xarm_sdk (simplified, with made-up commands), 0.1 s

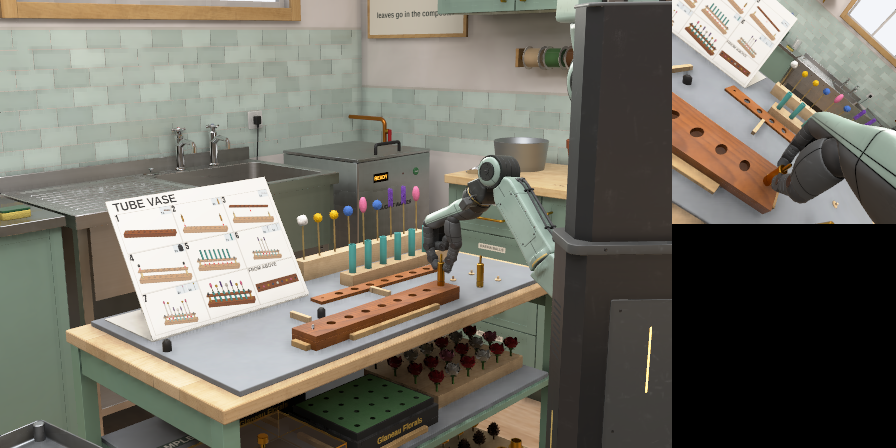R 419 248 94, 4 4 -100, 71 70 5, 3, tips 18 40 149, 21 70 150, 8 54 84, -14 50 74. Base. Camera -1382 484 592, 98 0 -22, 0 -100 -1
arm.set_servo_cartesian([419.3, 247.5, 93.7, 176.9, 0.0, 134.8])
arm.set_gripper_position(22)
arm.move_thumb(18.5, 39.8, 149.1)
arm.move_index(21.5, 69.7, 149.7)
arm.move_middle(8.4, 54.2, 84.5)
arm.move_ring(-13.5, 50.0, 74.1)
base.move(0.0, 0.0, 0.0)

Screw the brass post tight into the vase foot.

arm.set_servo_cartesian([418.7, 247.7, 94.0, 176.9, 0.0, 134.7])
arm.set_gripper_position(44)
arm.move_thumb(20.5, 36.8, 148.1)
arm.move_index(20.5, 74.7, 149.7)
arm.move_middle(8.4, 54.2, 83.7)
arm.move_ring(-13.5, 49.9, 73.4)
